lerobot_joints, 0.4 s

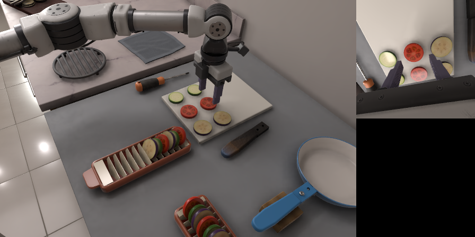R joints 15 95 89 45 87 92 -38, 791 -426 69, 2 -2 -100, -37 -93 1, 59. Torso joints 633. Base. Camera 258 -687 593, 55 38 -74, 60 -80 3
{"j1.pos": 15.1, "j2.pos": 95.0, "j3.pos": 89.3, "j4.pos": 44.9, "j5.pos": 87.5, "j6.pos": 92.5, "j7.pos": -38.1, "grip.pos": 54, "t1.pos": 632.7, "forward.pos": 0.0, "left.pos": 0.0, "turn_left.pos": 0.0}

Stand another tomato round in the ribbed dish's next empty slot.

{"j1.pos": 19.9, "j2.pos": 94.7, "j3.pos": 89.9, "j4.pos": 34.6, "j5.pos": 87.6, "j6.pos": 93.9, "j7.pos": -32.5, "grip.pos": 54, "t1.pos": 632.7, "forward.pos": 0.1, "left.pos": 0.0, "turn_left.pos": 0.0}
